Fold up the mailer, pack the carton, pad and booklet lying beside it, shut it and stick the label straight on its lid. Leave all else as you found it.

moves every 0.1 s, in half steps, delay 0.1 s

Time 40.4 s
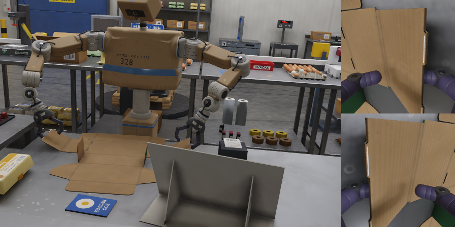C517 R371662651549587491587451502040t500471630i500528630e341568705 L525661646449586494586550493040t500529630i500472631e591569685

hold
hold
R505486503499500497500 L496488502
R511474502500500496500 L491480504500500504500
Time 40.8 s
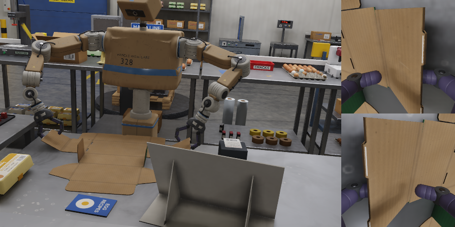C517 R372662651549586491587451502040t500471630i500528630e341568705 L525661646449586494586550493040t500529630i500472631e591569685

R518468502500500496500 L488476504
R526468504500500493500 L486472503501502506500
R535466505499500490500 L483468501501502510500
R542466505500500488500 L480466502500502512500
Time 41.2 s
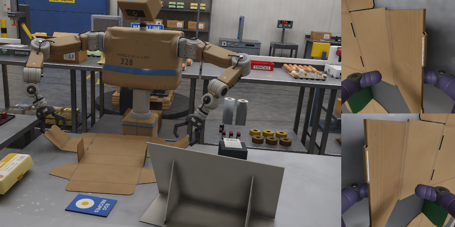C517 R376656651553584491585447502041t500471630i500528630e340566707 L522656647446584495584554493040t500529630i500472631e592568686

R551470505499498486500 L475466506501502514500
R557474507498498487500e500498500 L471470506500502512500
R561480507500500493500e502498497 L463484507500502500500
R566486508500502500500e506498490 L454496507499500486500t500499500e469496462
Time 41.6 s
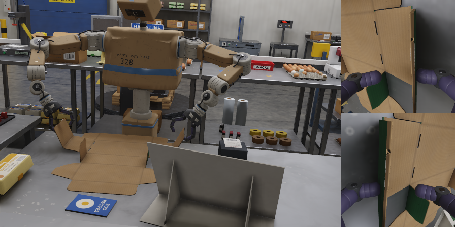C517 R387650652560579491580440503041t500471630i500528630e338565708 L516650647440580495580560492040t500529630i500472631e593567687

R567494506500502507500 L452506506498500480500e458496453
R570500505502502513500 L455514505498500480500e452500452
R571508504502502515500 L456522506499498483500e447510453
R567514501501502517500t500502499 L459526505499498486500e445512457
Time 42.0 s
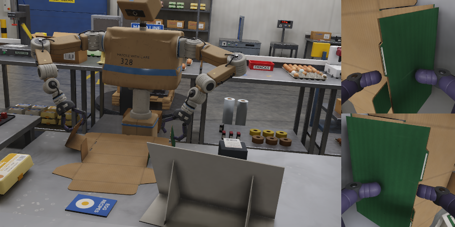C517 R402650653555583491584445501041t500471630i500528630e341565705 L507653648451587495587549491040t500529630i500472631e585567678

R563524501500502519500 L462530505499500486500
R557534500499502521500 L466532502498500485500
R549544500501502522500t500501500 L470534503498498485500
R542548500501502522500t500500501 L476536504499498486500t500499501
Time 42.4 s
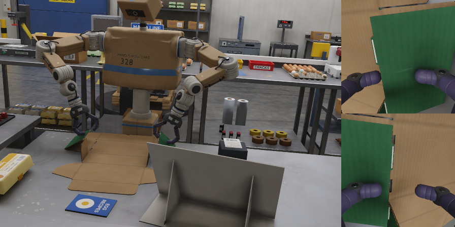C517 R414657652542590490591458500040t500472629i500528630e350566696 L499660648461592494592539492040t500529630i500472631e574569670

R531546500500502519500 L483534504500498488500
R520540503499502513500 L489528503499498490500
R510524504 L493514503
R503508502499500502500
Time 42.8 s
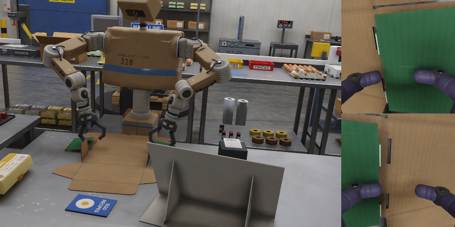C517 R420666652531595490595469498040t500472630i500528630e361571689 L496667648469595494595531493039t500528630i500472631e565573666

hold
R499496502500500500500t500499501
Lt500501500
hold
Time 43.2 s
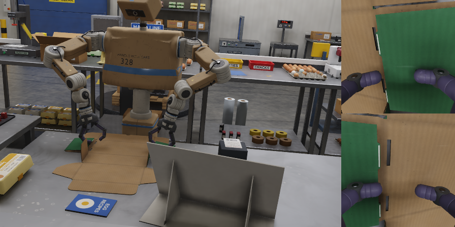C517 R420667652530595490595469498039t500472630i500528630e362572689 L496667648469595493595531493039t500528630i500472631e564573666

L501500503
L501502503t500501501
R497496501 L501504503
R484494499t500498500 Lt500502501
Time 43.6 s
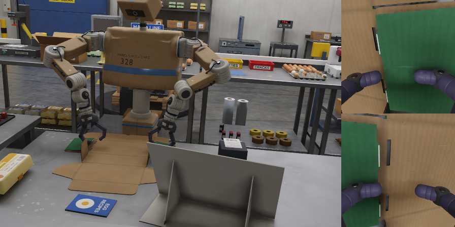C517 R420667652530595490595469498040t500472630i500528630e362572689 L496667648469595493595531493039t500528629i500472631e564574666

R473496498
R479504499 L501496503
R492508502 L499492502
R499506502t500499501 L488492500t500502502
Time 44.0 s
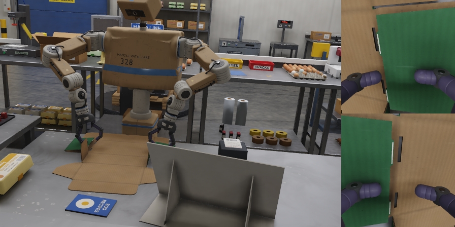C517 R416667651531595490595469498040t500472629i500528630e360571690 L496667648469595493595531493039t500528629i500472631e564574666

L477494500
L469496500
Rt500499501 L469496500
hold
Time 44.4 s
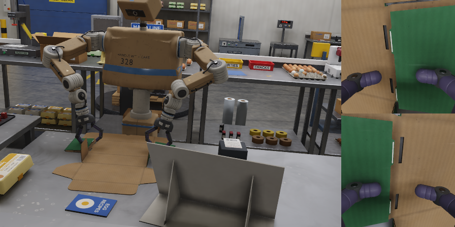C517 R416668651530595490595469498040t500471630i500528630e360572690 L491666648469595494595531493041t500530631i500472631e561574664

L493498500
Lt500499500
hold
R498494503500500500500t500505500i500495500 L503494502t500494499i500505500
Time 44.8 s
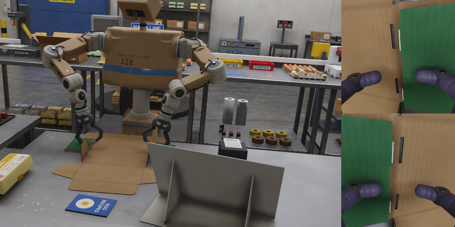C517 R416668651530595490595469498041t500471630i500528630e360572690 L490666648469595493595531493041t500530631i500472631e559574664

R486466503500500507500 L516466501500500493500
R472436504502502513500t500505500 L532440501498500485500i500505500
R455428505501502517500i500495500e488440500 L549434500498498480500t500497500i500505500e505442491
R440438506500502519500t500502500i500495500e487442502 L562442498498498480500i500505500e515444498
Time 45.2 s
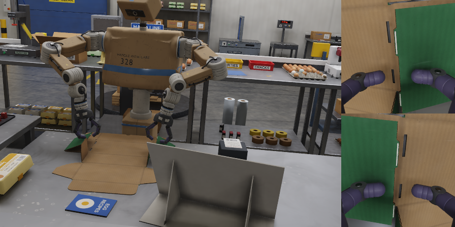C517 R411659651524597490597475497031t500476630i500524630e359567690 L494658647475597492597524493030t500524630i500477630e560569663

R438458506501502517500t500502500 L565460498500498481500t500498500i500505500e513460501
R440472506503502518500t500503500i500495500 L562476498500498481500t500497500i500505500e512474503
R449484504502500515500t500503500i500495501 L550488498501500484500t500497500i500505500e506482501
R460494504502500513500t500504500 L538498500500500488500t500496500i500505500
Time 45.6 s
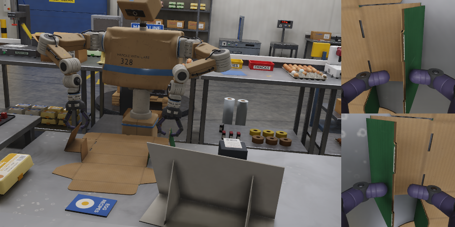C517 R398651652511599491599488496022t500479630i500518630e355557691 L508651647488599492599511494022t500521630i500483630e563560663

R467500503501502510500t500504500i500495500 L531502500501500491500t500496500i500505500
R472500504499502509500t500504500i500494500 L526500500500500493500t500496500i500505500
R482502503t500504500 L518500502499498494500t500496500i500505500
R491502504500500504500t500504500i500495500 L509500501499498494500t500496500i500505500
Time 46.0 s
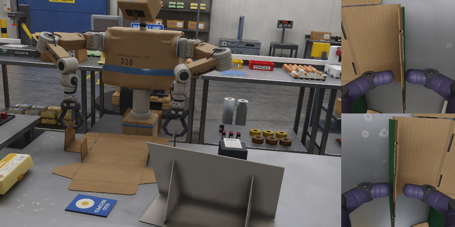C517 R392652652505599491600494495013t500483630i500513631e354556692 L514652646493599492600506494012t500517630i500488631e565559664

R496502502t500504500i500494500 L505502503t500496500i500505500
R496500502501500503500t500504500 L505502503499500497500t500496500i500505500
R495500504500500504500t500504500i500495500 L506502501499500497500t500496500i500504500
R493500503500500504500t500504500 L506500501500500496500t500496500
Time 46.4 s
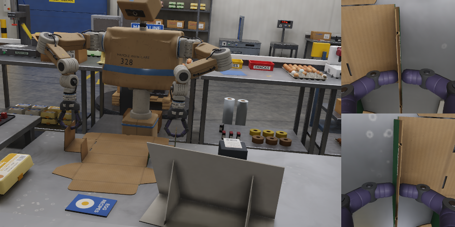C517 R390652652502600491600497495002t500489631i500507631e355556692 L516653646497600491600503495001t500512630i500494631e564559664

R494502501500500504500t500501499i500497498 L505500503t500499499i500503498
R496502502501500503500t500503497i500492495 L503502502499500497500t500497497i500507495
Rt500506495i500488492 Lt500494495i500511492
Li500511493
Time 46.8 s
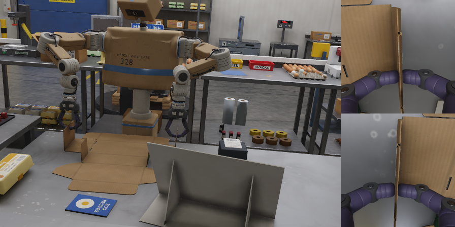C517 R389653652500600491600500495000t500490630i500505630e355556691 L517653646499600491600501495000t500511629i500495630e563559663

Rt500507496i500489493
Li500511494
L503498502
R513498506 L512498503
R525498509 L524498503
R530498512500502500500 L533498504
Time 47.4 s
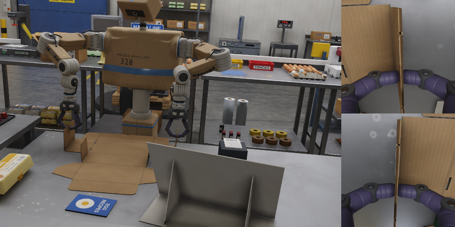C517 R390653653500600491600499495000t500490629i500505630e356556691 L517653646499600491600501495000t500510629i500495630e564559664

R529498511 L530498504500502500500
R517498506 L518498504
hold
R501498503
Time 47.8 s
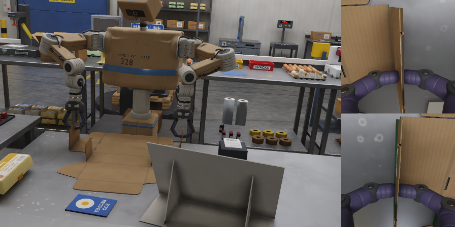C517 R395653654500600491600500494000t500490629i500505630e358557689 L523653647498600492600501494000t500510629i500495630e569559666

hold
hold
R501496503t500505497i500491495 L499496502t500495497i500509495
R501494503t500502499i500497498 L499492502t500498499i500503499
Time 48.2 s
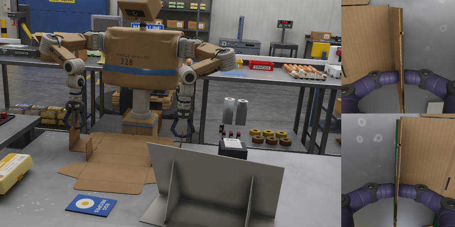C517 R395653654500600491600500494000t500490629i500505630e358557689 L523653647499600492600501494000t500510629i500495630e569559666

R499486502t500499500i500501500 L501478503t500501500i500499500
R501474503t500497500i500503500 L497462501498504499500t500503500i500497500
R512448507497490501500t500495500i500505499 L479444492498518499500t500506500i500495499
R526430516494478499500t500483500i500520499 L455434482499536502500t500518500i500480500
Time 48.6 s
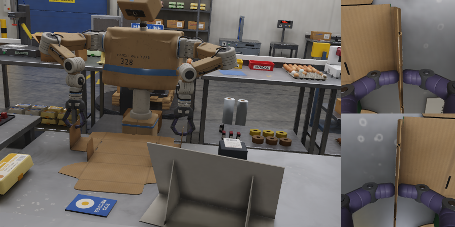C517 R395651654500600491600499494002t500488630i500506631e358555690 L523649646499600491600501493002t500512630i500494630e570557666

R549444528490458496500t500481500i500521500 L431452471500556504500t500521504i500471507
R567472539486440496500t500489500e506480499 L413478465497572505500t500522512i500467516e437482476
R580488542483430494500 L403490459496580507500t500530515i500464515
R580494545483430494500 L404492457496580507500t500522511
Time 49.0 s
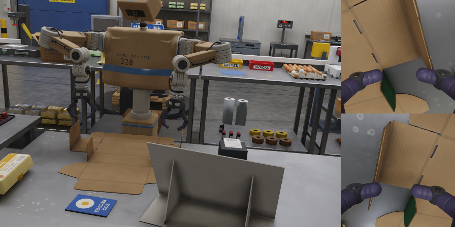C517 R403640658504599486598498517035t500472630i500523630e358549690 L512640641494599491593502463041t500531632i500473634e561551663

R581502552480428497500 L401492458496580507500t500514504
R581514559478430501500 L403494459496582507500
R579530567478432505500 L405502460494582506500t500503500
R576544575477434507500e568546466 L411516462494578506500
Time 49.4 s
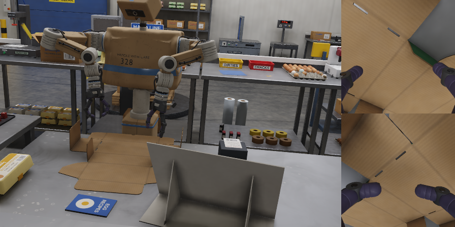C517 R422641669517596476573504569040t500471630i500528630e362551687 L488639631485599497550505413096t500556646i500443647e543550658

R572552577476436509500e581558468 L436546475494560506500
R571556579473438509500e597570473 L461574488493542503500
R568560577473440509500 L482590496493530503500
R560564567478448510500 L492588502494520501500
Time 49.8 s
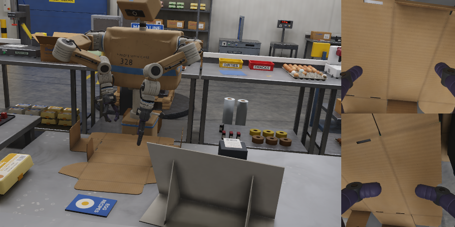C517 R436650683523593470537520591040t500471630i500528630e381563680 L474646625481598502509503400099t500558646i500443647e524556659

R539568543485466505500 L496578502496512500500
R516566517493486503500e476568520 L498560503496506500500
R501558503 L498546503497504501500
R498542499e458536519 L501532503
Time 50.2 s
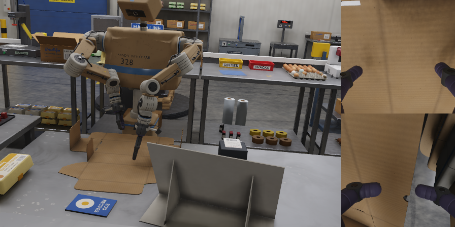C517 R447667694529590466505534594040t500472630i500528630e390580683 L472665625481598502494501400099t500559646i500443647e517568661

R498522499e466522514 L503518502
hold
Lt500502500
Li500502501
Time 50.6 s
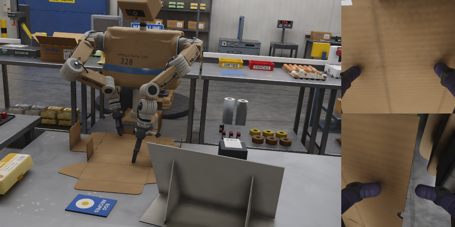C517 R446673694528589466505534594040t500472630i500528630e385586685 L471668624480598501494500400100t500557646i500441646e515571662

Li500503501
Lt500503500
Li500504502
Lt500504500
Li500505502
Li500505502
Lt500504500i500505502
R501498498
R500496493 Lt500504500i500506502
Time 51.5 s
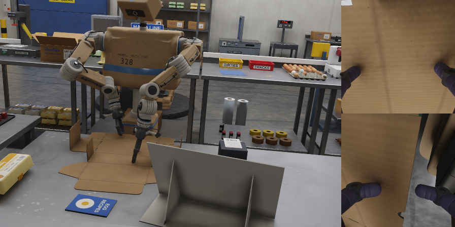C517 R446673694529589466505534594040t500472630i500528630e384585685 L471668624480598501494500400100t500558646i500441646e515571662

R500494481
R500486474 Lt500505500
R500472474498500499500 Li500506502
R501454472496500500500i500497500
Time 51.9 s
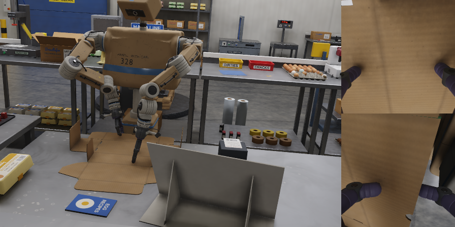C517 R446671690529589466506534594043t500472630i500531631e383583685 L471668624481598501494500400100t500558646i500441646e515571662

R500442477494500501500i500496500
R500436469496500500500i500495499
R499436460i500493498 Li500507503
R497444451502500501500i500491498e487434490 Lt500502500
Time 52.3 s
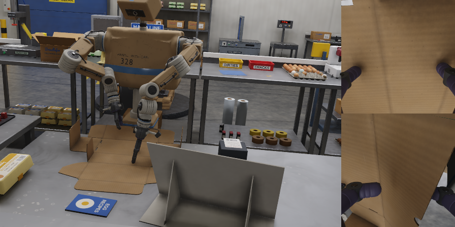C517 R446660684529588463505537593045t500471630i500533632e383575682 L471668624480598503494502400103t500561646i500441646e514571662

R498452442507500500500i500490497
R498464435512502500500i500490497 Lt500500501
R496474430517502499500i500490497 Lt500496501i500506501
R497484428520500498500i500491497 Lt500491501i500511501
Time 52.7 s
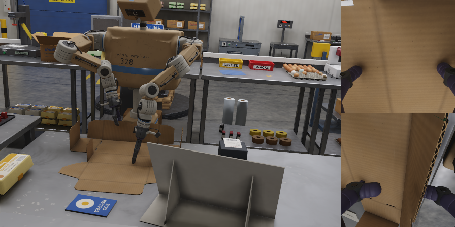C517 R445652672529590469506531595042t500472630i500530631e379563681 L471668624481598502494501400103t500561646i500442647e514571662

R497496425520500498500 Lt500486501i500520501
R497508425520500498500 Lt500484501i500524501
R496520430518500497500 Lt500486501i500522501
R497530440515500498500 Lt500488501i500519501
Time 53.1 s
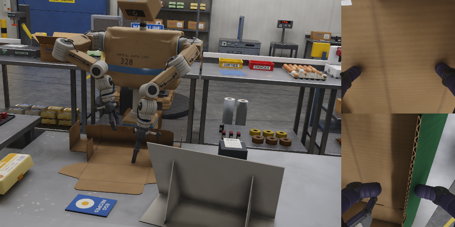C517 R444652657530594483506516598039t500472630i500527630e376561681 L471668624480598501494500400099t500558646i500442646e515571662

R498536450512500500500i500494498 Lt500492501i500513502
R499534464507500500500 Lt500495501i500510502
R498530473504500500500i500495499 Lt500496501i500507502
R498528480i500494501 Lt500497500i500505501
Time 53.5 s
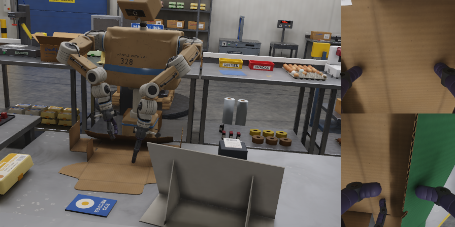C517 R444659649531595492505507600041t500472630i500529627e382565680 L471668624480598501494500400098t500558646i500443646e515571662

Ri500492503 Lt500498500i500503501
R496514491 Li500502501
Ri500491505 Lt500499500i500501501
Ri500491506
Ri500490506
Ri500490506 L504516505t500499501i500500501
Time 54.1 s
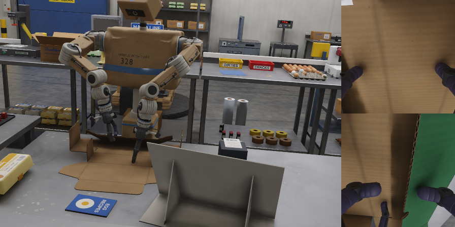C517 R444660648531595493505505600042t500471630i500530626e384567680 L471668624480598502494500400098t500559645i500443646e514571662

Ri500489507
hold
Ri500489507
hold
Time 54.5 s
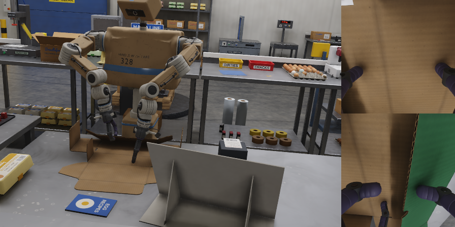C517 R444659648531595494505505600041t500471630i500529629e384566680 L471668624480598501494500400098t500559646i500444646e514571662

R499518490 Li500499501
Ri500490506
hold
hold
hold
hold
hold
hold
hold
Ri500489506
hold
hold
hold
hold
hold
Ri500490505
hold
hold
hold
hold
hold
hold
hold
hold
hold
hold
hold
hold
Ri500491504
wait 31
R500516493
R503498514494502501500 L504510505
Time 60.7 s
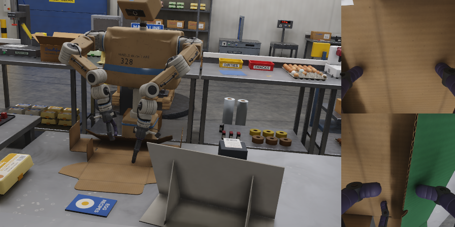C517 R444659648531595494505505600041t500472630i500529630e384566680 L471668624481598501494500400098t500559646i500444646e514571662

R506478536496502502500 L504504505
R510468560501500503500e483474501 L504496505
R509468574504500505500i500499501 L505490508
R507478577504500505500i500501499 L505484508
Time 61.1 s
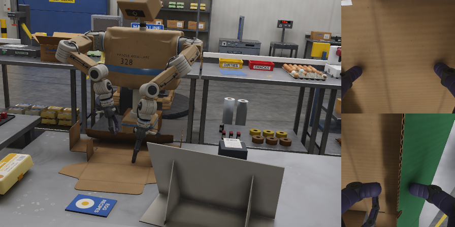C517 R445654656529596494506505600033t500472630i500521634e381563680 L471667624481598501494500400098t500557646i500443646e516570662

R505490571506500506500i500503498 L503480507t500501500i500499500
R504500561505500503500i500504498 L502478504
R505506550506500501500i500505498 L502482504
R500506531i500505498 L502488504
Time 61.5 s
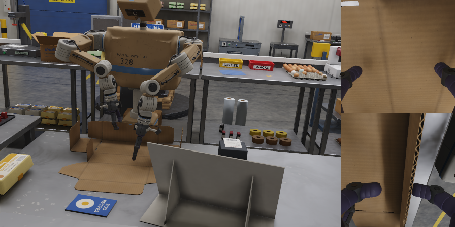C517 R446653670526597497506502600036t500472630i500524632e380561680 L472664624481598501494500400099t500558646i500442647e518567661

hold
hold
R501498503
hold
hold
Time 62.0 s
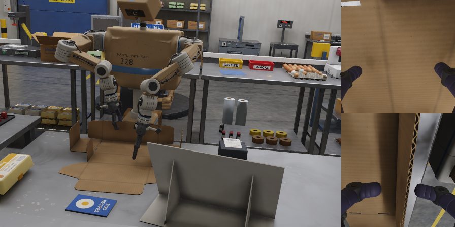C517 R446654672526597498506500600040t500471630i500528630e380562681 L472663624481598501494500400100t500558646i500442647e518566660

R502500504
L501498506
hold
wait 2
R495496509t500507500i500495500 L509458512499500497500t500488500i500512500
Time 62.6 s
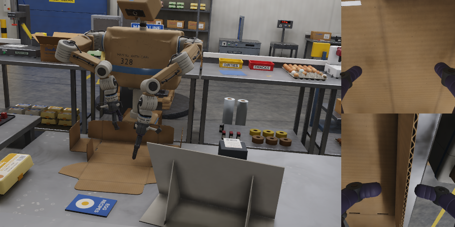C517 R446654672526597498506500600040t500471630i500528630e380562681 L472663625481598501494500400100t500558646i500442647e518566660

R489496514498498499500 L514416523500498496500
Ri500495500 L520396533500498496500i500512500e542416488
Ri500495500 L525402543501500494500t500495499i500512492
Ri500495500 L534420563504500493500i500512488
